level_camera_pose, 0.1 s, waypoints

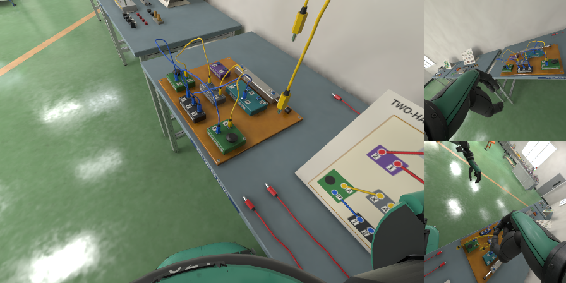R 124 -36 267, -4 100 0, -91 -4 41, 0, tips 17 39 106, 19 52 107, 7 45 63, -10 43 56, -22 42 51. L -387 182 240, 25 95 18, -34 26 -91, 31, tips 15 -24 124, 23 -70 125, 6 -70 125, -10 -40 66, -21 -39 60. Base. Head -11 49. Camera 1316, 2 81 59, 100 -2 0
R531491317496600500409496541000t500500500i500500500m500500500r500500500l500500500 L403545310525595518466526409031t500500500i500500500m500500500r500500500l500500500 B500500500 E500500

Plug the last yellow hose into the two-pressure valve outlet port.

Rt501507496i501495497r499499500l501499500 L403545310526595518467526409032t500501500l499500499
